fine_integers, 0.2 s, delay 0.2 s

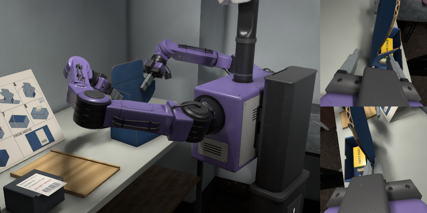R 536 -42 1008, -3 77 -64, 100 2 -2, 7. L 528 139 1011, 1 -77 -64, -100 -2 1, 74. Base. Camera -559 1136 1475, 61 -72 -33, -76 -65 1
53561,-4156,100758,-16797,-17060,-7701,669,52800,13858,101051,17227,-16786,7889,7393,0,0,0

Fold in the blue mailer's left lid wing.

53501,-4056,100785,-16803,-17046,-7708,135,52871,13435,101082,17259,-16737,7949,7384,8,-3,5
